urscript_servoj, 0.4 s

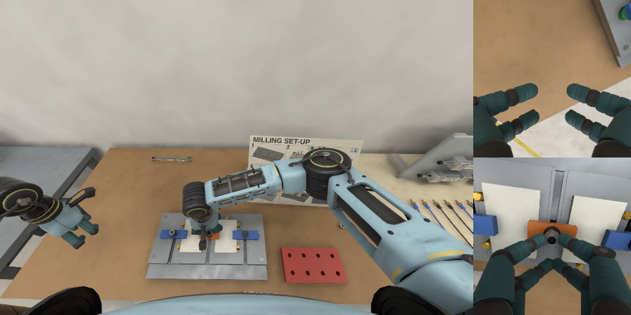R joints 73 -2 -104 95 72 -79 4, 301 100 86, 0 0 -100, -12 99 0, 11, tips 18 -14 131, 19 14 130, -19 7 128, -19 -4 128. L joints 82 115 -100 129 -99 75 -110, 273 450 161, 0 0 -100, -58 -82 -1, 29, tips 19 23 109, 19 -23 109, -19 -23 109, -19 23 109. Torso joints 822. Base. Head 0 50. Camera 130 3 668, 64 0 -76, 0 -100 0
servoj([1.2755, -0.0386, -1.8143, 1.6564, 1.2480, -1.3732, 0.0706]) # right
rq_move(229) # right
set_thumb([0.018, -0.014, 0.131]) # right
set_index([0.019, 0.014, 0.130]) # right
set_middle([-0.019, 0.007, 0.128]) # right
set_ring([-0.019, -0.004, 0.128]) # right
servoj([1.4359, 2.0015, -1.7472, 2.2536, -1.7269, 1.3010, -1.9161]) # left
rq_move(189) # left
set_thumb([0.019, 0.023, 0.109]) # left
set_index([0.019, -0.023, 0.109]) # left
set_middle([-0.019, -0.023, 0.109]) # left
set_ring([-0.019, 0.023, 0.109]) # left
set_torso([0.822])
set_base([0.000, 0.000, 0.0000])
set_head([-0.0015, 0.8681])

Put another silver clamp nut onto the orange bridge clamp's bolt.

servoj([1.1627, 0.0443, -1.7342, 1.7456, 1.1336, -1.4760, 1.2066]) # right
rq_move(255) # right
set_thumb([0.018, -0.001, 0.125]) # right
set_index([0.019, -0.006, 0.121]) # right
set_middle([-0.019, -0.003, 0.123]) # right
set_ring([-0.019, 0.006, 0.122]) # right
rq_move(188) # left
set_ring([-0.019, 0.024, 0.108]) # left
set_base([0.000, 0.000, -0.0006])
set_head([-0.0005, 0.8684])
